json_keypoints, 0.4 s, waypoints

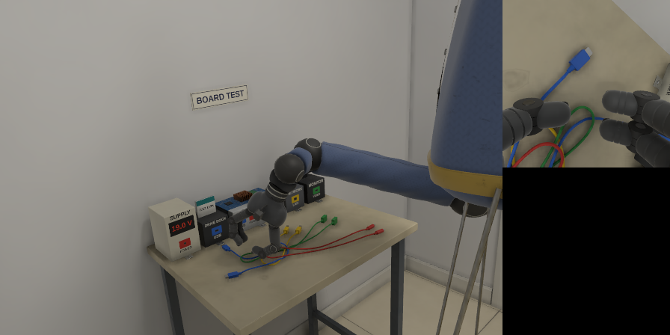R 674 -64 69, 45 23 -86, 87 9 48, 27, tips 0 -26 158, 15 24 160, -15 24 160. Base. Camera 53 648 585, 60 -74 -29, -79 -60 -10
{"arm": {"points": [620.0, -90.8, 172.5, 653.8, -65.8, 57.6, 694.9, -61.4, 80.4], "thumb": [0.0, -25.9, 158.2], "index": [15.2, 23.7, 159.6], "middle": [-15.2, 23.9, 159.7]}, "base": [0.0, 0.0, 0.000]}

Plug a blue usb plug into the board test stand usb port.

{"arm": {"points": [700.3, -105.5, 184.5, 709.2, -95.9, 62.7, 747.8, -69.4, 77.5], "thumb": [0.0, -26.9, 158.8], "index": [15.2, 24.9, 160.1], "middle": [-15.2, 24.9, 160.2]}, "base": [0.0, 0.1, 0.000]}
